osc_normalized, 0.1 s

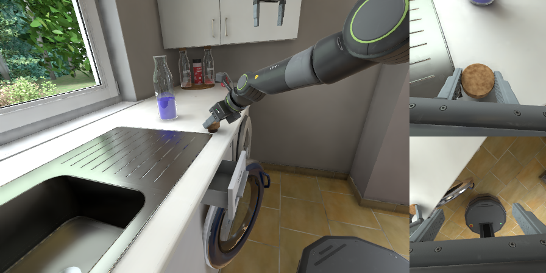R 598 47 1167, 0 0 -100, 0 -100 0, 110. L 473 385 850, 71 26 -65, 35 -94 0, 49. Camera -103 665 1089, 84 -36 -41, -42 -90 -7

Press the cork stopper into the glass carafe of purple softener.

[0.000, 0.000, 0.000, 0.000, 0.000, 0.000, -1.00, 0.004, -0.001, 0.044, 0.000, 0.000, 0.000, 0.28]
